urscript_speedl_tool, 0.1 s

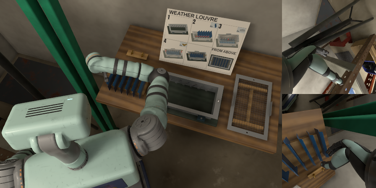R -191 976 642, 66 65 38, -75 61 26, 29, tips 12 19 105, 18 60 105, 4 60 105. L -516 1231 379, -58 49 -65, 51 -40 -76, 81, tips 13 10 103, 18 -89 104, 3 -90 105. Base. Camera 1968, -4 89 45, 100 5 0

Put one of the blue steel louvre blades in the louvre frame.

speedl(in_tool([-0.003, 0.151, 0.025, 0.00, 0.00, 0.00]), a=5) # right
rq_move(164) # right
set_thumb([0.000, 0.000, 0.000]) # right
set_index([0.000, 0.000, 0.000]) # right
set_middle([0.000, 0.000, 0.000]) # right
speedl(in_tool([0.000, 0.000, 0.000, 0.00, 0.00, 0.00]), a=5) # left
rq_move(0) # left
set_thumb([0.000, 0.000, 0.000]) # left
set_index([0.000, 0.000, 0.000]) # left
set_middle([0.000, 0.000, 0.000]) # left
set_base([0.000, 0.000, 0.00])
